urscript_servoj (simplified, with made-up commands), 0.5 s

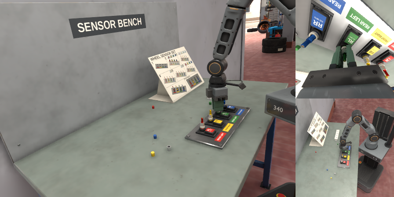R joints 53 33 129 1 18 146, 263 -269 54, 0 1 -100, 33 94 1, 13. Torso joints 545. Base. Camera 794 404 435, -28 -90 -34, -93 34 -13
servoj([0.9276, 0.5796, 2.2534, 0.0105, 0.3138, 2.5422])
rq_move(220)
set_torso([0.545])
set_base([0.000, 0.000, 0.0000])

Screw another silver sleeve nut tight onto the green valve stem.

servoj([0.9248, 0.5790, 2.2558, -0.0033, 0.3085, 2.9244])
rq_move(179)
set_base([0.000, 0.000, -0.0001])
